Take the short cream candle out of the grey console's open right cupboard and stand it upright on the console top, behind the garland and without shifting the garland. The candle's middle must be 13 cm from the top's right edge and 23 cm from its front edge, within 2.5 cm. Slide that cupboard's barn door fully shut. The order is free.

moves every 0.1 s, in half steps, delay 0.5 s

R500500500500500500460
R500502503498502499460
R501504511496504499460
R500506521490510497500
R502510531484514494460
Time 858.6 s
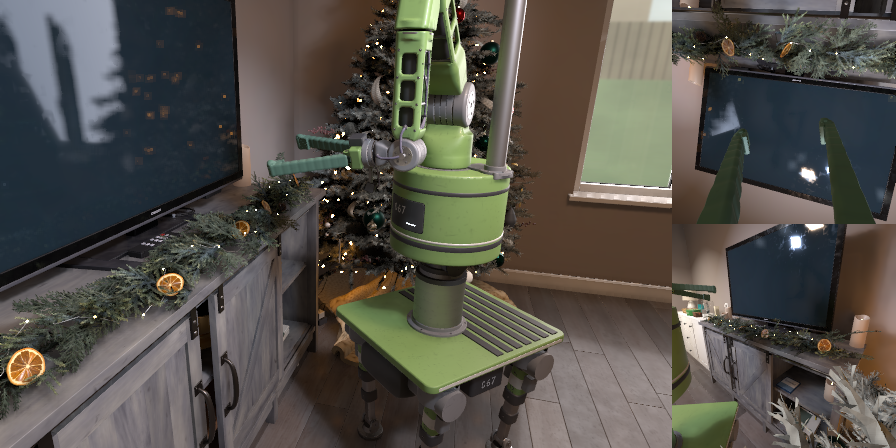C519 R467556552409510541463529412140e547453526

R505514544481518492461
R507518551477522490500
R507518553474526491500
R506518555475526489500
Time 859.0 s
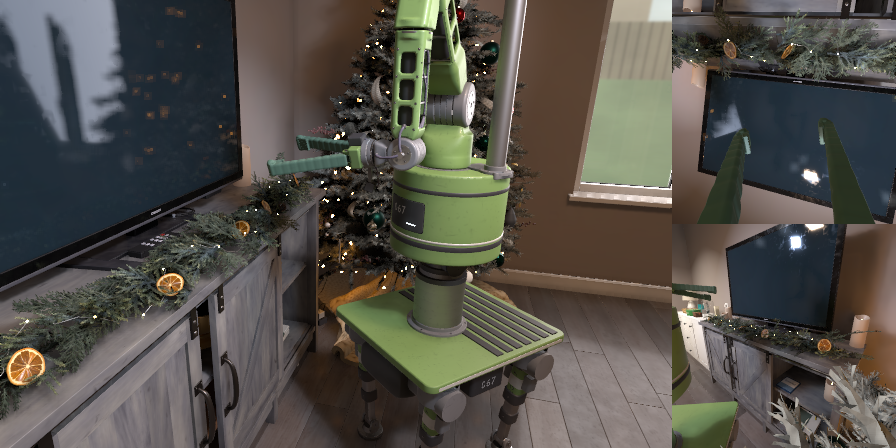C519 R468557553410511543461527412133e547452527

R506518555475526489500
R508520555474526491500
R510520553475524492500
R511520554475524492500
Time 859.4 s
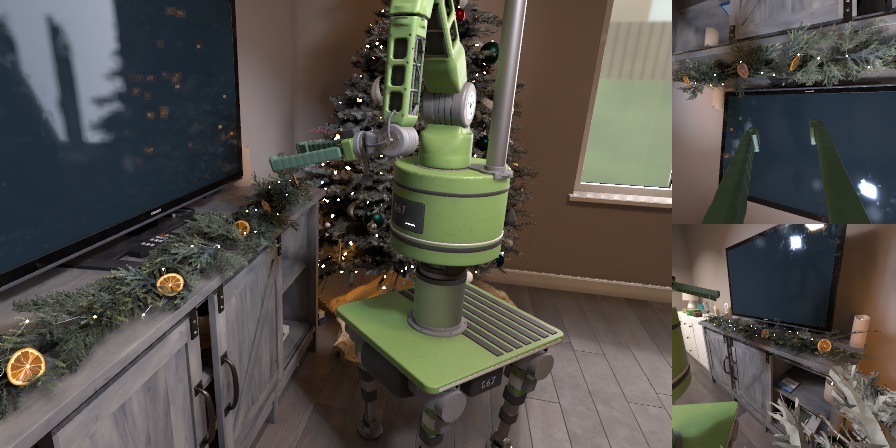C519 R469560563419524553449515415100e546447534

R511522554475526492500
R511522554475526492500
R511524554474526491500
R514524557474526493500
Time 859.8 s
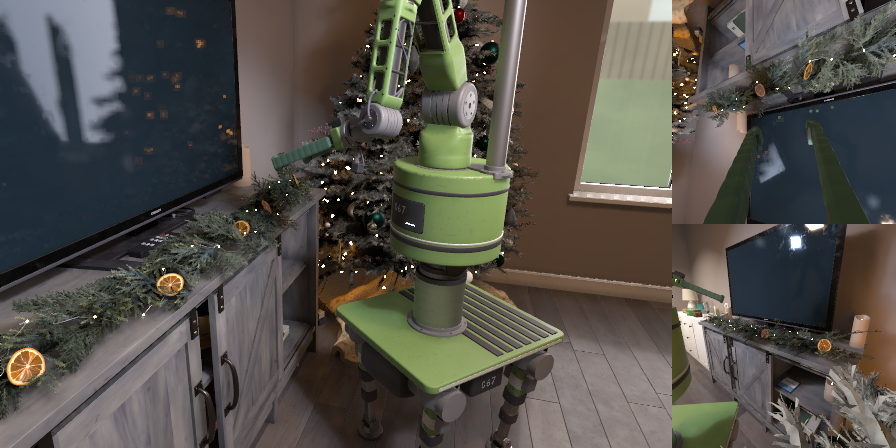C519 R470565576432541561434504425090e545439546

R516524556474524493500
R514526554474524493500
R516528556475526495500
R516530556474526496500
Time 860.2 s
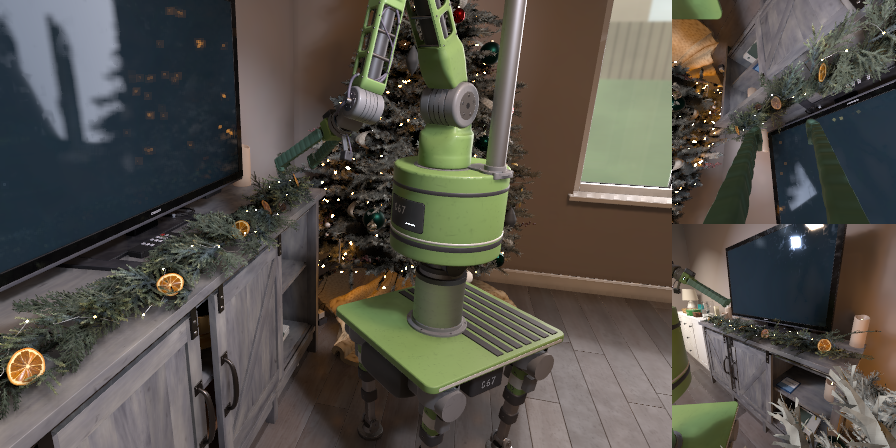C519 R472570588448557563421495439090e544434558

R517530557473524498500
R519532558474524499500
R520536557474526499500
R520538557474524499500
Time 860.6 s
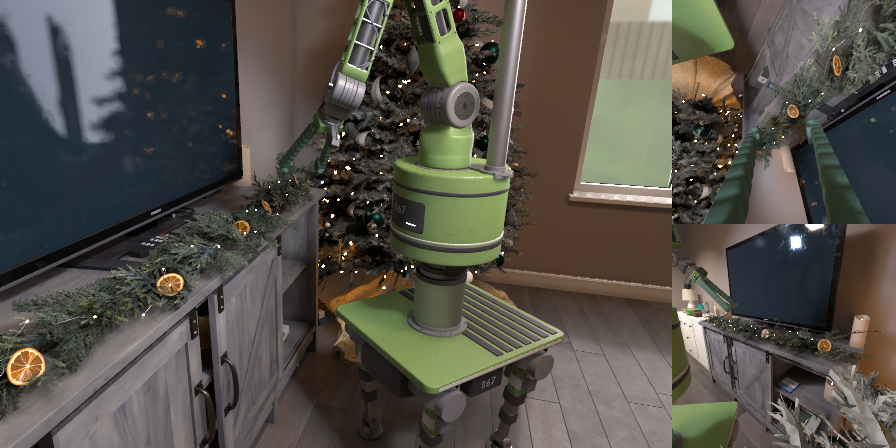C519 R476576602465573558409488460090e544430574

R523538559475524502500
R524540558473526503500
R524542555475526505500
R526544556476524503500
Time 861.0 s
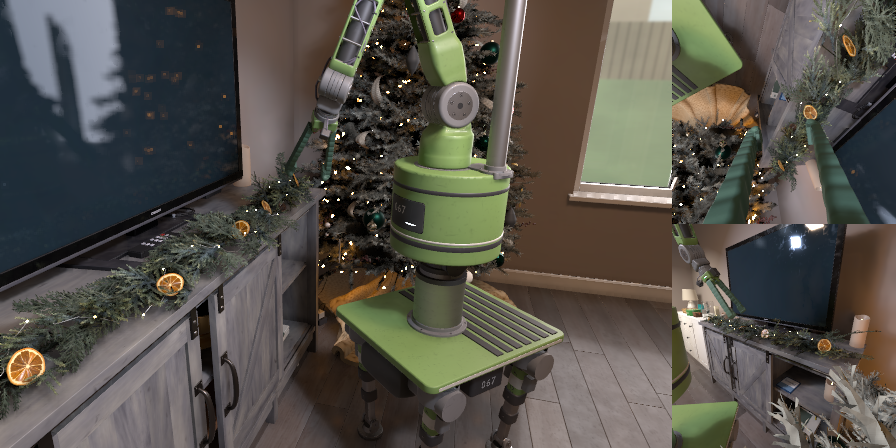C519 R480583613475584548404484478090e544428582

R528546556476524506500
R526546556476526506500
R527546555476526506500
R525548553477526509500
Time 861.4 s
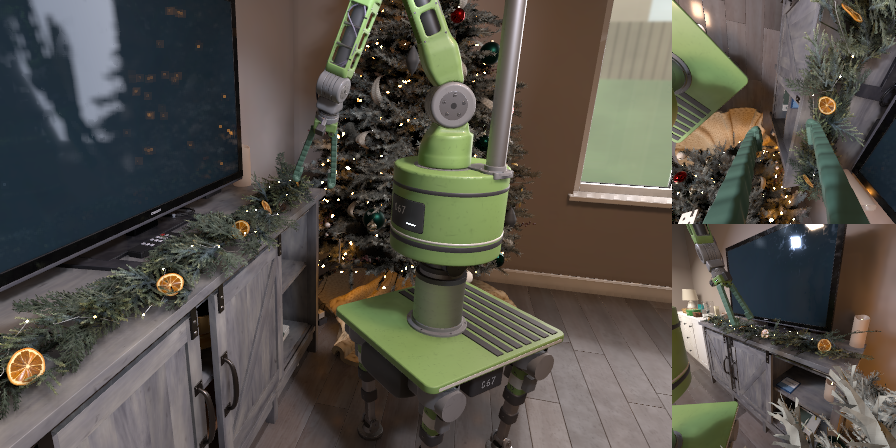C519 R485593627482593532402480504090e541429597

R525546548479524509500
R519540545482522508500
R515540544484522510500
R518546547482524511500
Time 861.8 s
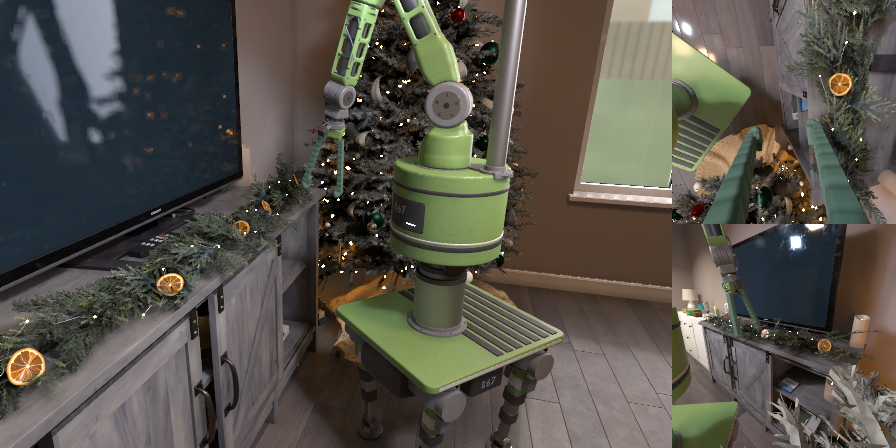C519 R490602638483597518405479524090e538432608

R516550548481524513500
R512552550481526516500
R509554548483528517500
R504554548486528517500
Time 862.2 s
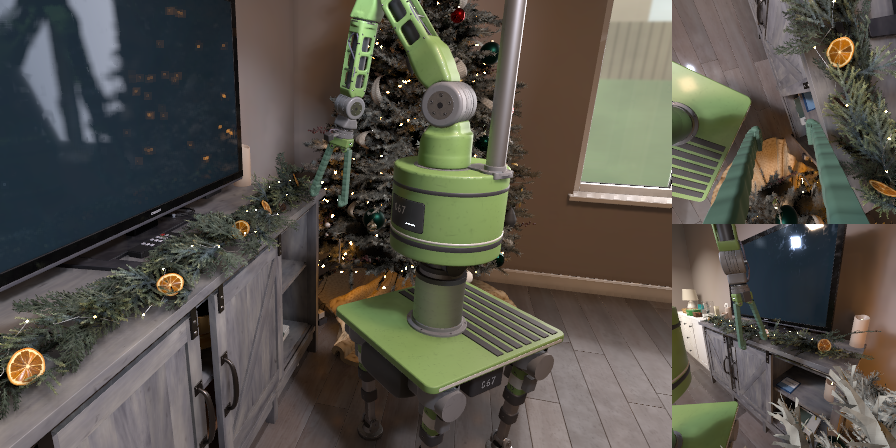C519 R496614650477597504414478547090e534441631

R499554547487528518500
R494554547487526518500
R488554548489528519500
R480552548490528521500
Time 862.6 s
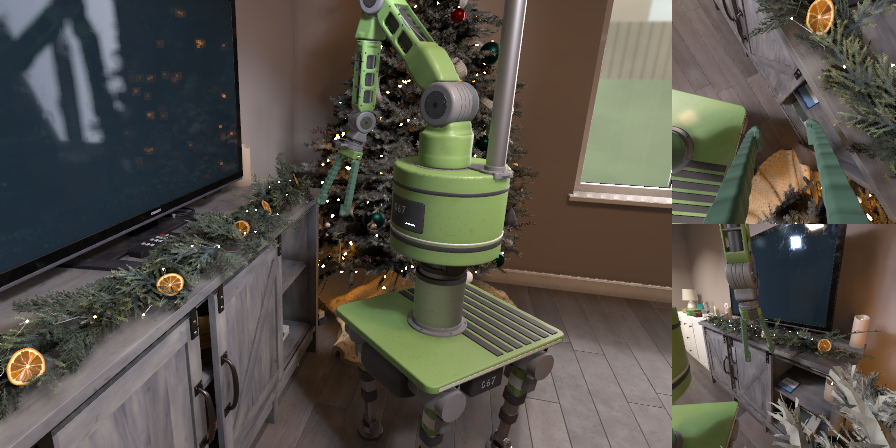C519 R499625659468595495426478564090e535450648

R475552550493528520500
R471552552495530522500
R467550551495530522500
R461548548495530522500
